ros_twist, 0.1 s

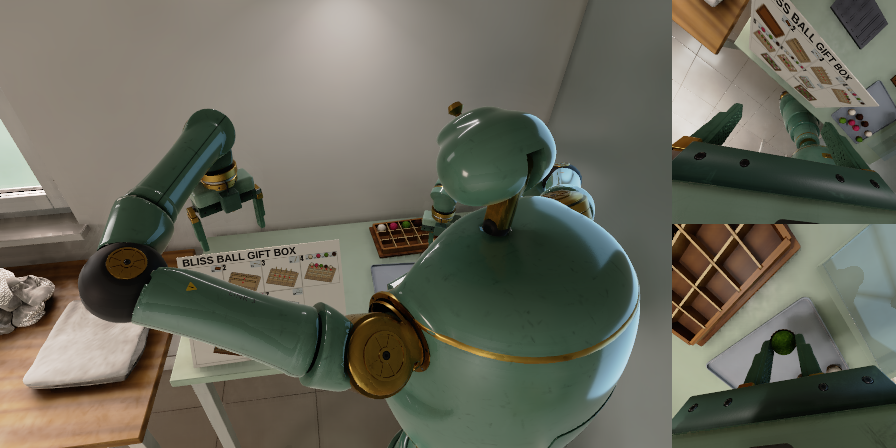R 383 -337 98, 0 0 -100, -81 -58 0, 31. L 425 277 433, 0 0 -100, 0 -100 0, 110. Base. Camera -178 433 891, 66 -44 -61, -58 -81 -3

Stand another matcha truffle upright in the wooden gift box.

right_twist: {linear: {x: 0.199, y: -0.119, z: 0.003}, angular: {x: 0.02, y: 0.00, z: -0.42}}
right_gripper: {position: 0.028}
left_twist: {linear: {x: 0.000, y: 0.000, z: 0.000}, angular: {x: 0.00, y: 0.00, z: 0.00}}
left_gripper: {position: 0.110}
cmd_vel: {linear: {x: 0.000, y: 0.000}, angular: {z: 0.00}}
